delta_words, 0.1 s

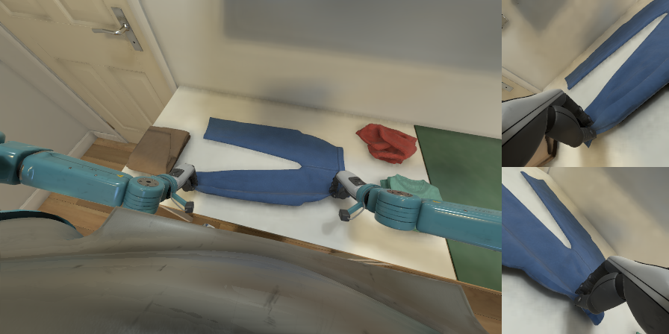R 282 540 193, 0 100 1, -4 -1 100, 0, tips 15 36 125, 21 49 125, 8 49 125. L -199 539 217, 0 100 1, -14 1 -99, 0, tips 15 -37 125, 21 -49 125, 4 -46 125. Base. Head 12 62. Camera 571, 0 88 47, 100 0 0

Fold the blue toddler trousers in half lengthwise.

R right 2 up 10 away 7 tipnear 1 cw 1t504535483i497477488m497489494 L right 2 up 13 away 14 tipaway 0t504465483i497522488m501510494 B500500500
